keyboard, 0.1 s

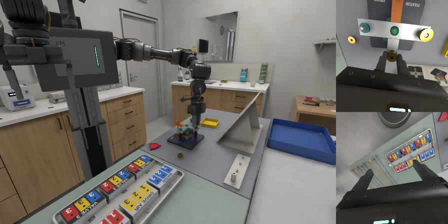R -342 78 423, 0 100 0, 80 0 60, 110. L 148 350 775, 0 100 0, 70 0 72, 26. Camera 465, -1 33 94, 100 3 0

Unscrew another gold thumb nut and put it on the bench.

L> q1 z15
